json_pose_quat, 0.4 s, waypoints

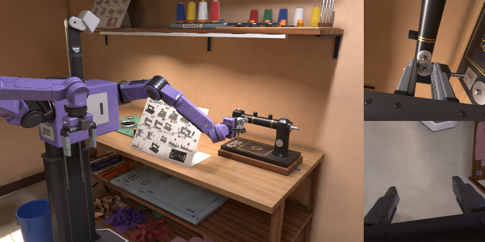R 368 -211 1035, 0 0 -100, 0 100 0, 94. L 608 524 1004, 0 100 0, -1 0 -100, 27. Base. Camera 1287 -773 1445, -60 74 -29, 78 63 1
{"right": {"position": [0.368, -0.211, 1.035], "rotation": [0.001, -0.001, 1.000, 0.000], "gripper": 0.094}, "left": {"position": [0.608, 0.524, 1.004], "rotation": [0.708, -0.707, 0.004, 0.001], "gripper": 0.027}, "base": [0.000, 0.000, 0.000]}

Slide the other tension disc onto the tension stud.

{"left": {"position": [0.608, 0.530, 1.006], "rotation": [0.707, -0.707, 0.001, -0.002], "gripper": 0.000}}
